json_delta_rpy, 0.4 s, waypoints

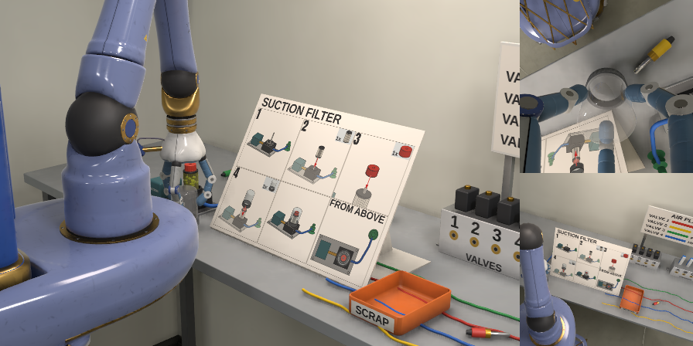R 337 171 892, -1 -1 -100, 83 56 -1, 46, tips 0 -31 146, 27 16 146, -27 16 146. Base. Camera -554 -1049 1448, 64 71 -31, 74 -67 -1

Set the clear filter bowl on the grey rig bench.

{"arm": {"position": {"x": -2.0, "y": -1.1, "z": -20.1}, "rotation": {"roll": 0.0, "pitch": 0.0, "yaw": -3.5}, "grip": 0.22, "thumb": {"thumb_x": 0.0, "thumb_y": 31.0, "thumb_z": -15.6}, "index": {"index_x": -35.2, "index_y": -23.6, "index_z": -23.9}, "middle": {"middle_x": 35.3, "middle_y": -21.7, "middle_z": -23.0}}, "base": {"forward": 0.1, "left": 0.2, "turn_left": 0.0}}
